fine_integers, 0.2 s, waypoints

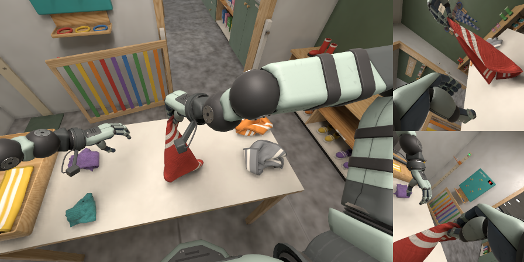R 455 -6 338, 29 17 -94, 81 49 34, 0, tips 14 30 106, 18 44 106, 4 42 107, -11 39 102. L 499 183 200, 19 -29 -94, -47 81 -35, 53, tips 13 -6 105, 18 -72 106, 4 -72 105, -11 -72 102. Base. Head -10 52. Camera 128 -12 693, 60 -11 -79, -17 -99 0
45465,-606,33846,14444,25561,4463,0,1373,3023,10579,1847,4367,10600,363,4162,10692,-1075,3858,10236,49854,18334,20029,-7825,28888,-5121,5306,1282,-632,10480,1758,-7189,10552,376,-7207,10519,-1061,-7248,10199,0,0,0,-1733,9083

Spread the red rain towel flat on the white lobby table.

45397,-261,34198,14386,25607,4472,0,1652,6452,8798,1530,2389,9605,437,2867,9939,-1075,3852,10237,49856,18261,20053,-7826,28891,-5117,5304,1289,-640,10482,1745,-7179,10557,380,-7213,10514,-1041,-7235,10184,11,-67,-2,-1716,9089
